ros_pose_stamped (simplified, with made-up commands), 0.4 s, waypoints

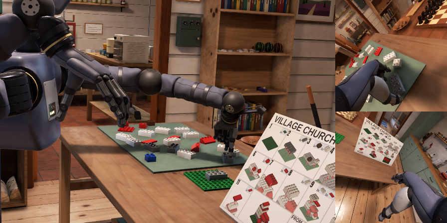R 330 -500 1109, 0 0 -100, 100 0 0, 96, tips 15 -12 123, 21 106 124, 4 106 125, -13 107 122, -28 104 102. L 691 266 848, 0 0 -100, 6 -100 0, 52, tips 15 -1 124, 15 -93 127, 6 -44 74, -10 -40 66, -21 -39 60. Base. Camera 485 -1348 1295, -1 98 -19, 100 2 5
right_pose: {position: {x: 0.3305, y: -0.5004, z: 1.1087}, orientation: {x: 0.707, y: 0.707, z: 0.000, w: 0.000}}
right_gripper: {position: 0.0960}
right_thumb: {thumb_x: 0.0150, thumb_y: -0.0121, thumb_z: 0.1231}
right_index: {index_x: 0.0211, index_y: 0.1057, index_z: 0.1242}
right_middle: {middle_x: 0.0040, middle_y: 0.1063, middle_z: 0.1253}
right_ring: {ring_x: -0.0125, ring_y: 0.1067, ring_z: 0.1216}
right_little: {little_x: -0.0281, little_y: 0.1044, little_z: 0.1022}
left_pose: {position: {x: 0.6906, y: 0.2658, z: 0.8480}, orientation: {x: -1.000, y: -0.030, z: 0.000, w: 0.000}}
left_gripper: {position: 0.0522}
left_thumb: {thumb_x: 0.0152, thumb_y: -0.0013, thumb_z: 0.1242}
left_index: {index_x: 0.0153, index_y: -0.0934, index_z: 0.1271}
left_middle: {middle_x: 0.0061, middle_y: -0.0435, middle_z: 0.0742}
left_ring: {ring_x: -0.0101, ring_y: -0.0400, ring_z: 0.0658}
left_little: {little_x: -0.0210, little_y: -0.0387, little_z: 0.0596}
base: {forward: 0.0000, left: 0.0000, turn_left: 0.000}

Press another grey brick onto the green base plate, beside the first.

right_pose: {position: {x: 0.3307, y: -0.5004, z: 1.1086}, orientation: {x: 0.707, y: 0.707, z: 0.000, w: 0.000}}
left_pose: {position: {x: 0.6884, y: 0.2648, z: 0.8283}, orientation: {x: -0.999, y: -0.033, z: 0.000, w: -0.001}}
left_gripper: {position: 0.0449}
left_thumb: {thumb_x: 0.0152, thumb_y: -0.0097, thumb_z: 0.1242}
left_index: {index_x: 0.0153, index_y: -0.0998, index_z: 0.1251}
left_middle: {middle_x: 0.0061, middle_y: -0.0435, middle_z: 0.0743}
left_ring: {ring_x: -0.0102, ring_y: -0.0396, ring_z: 0.0656}
left_little: {little_x: -0.0206, little_y: -0.0387, little_z: 0.0598}
base: {forward: 0.0002, left: 0.0000, turn_left: 0.000}
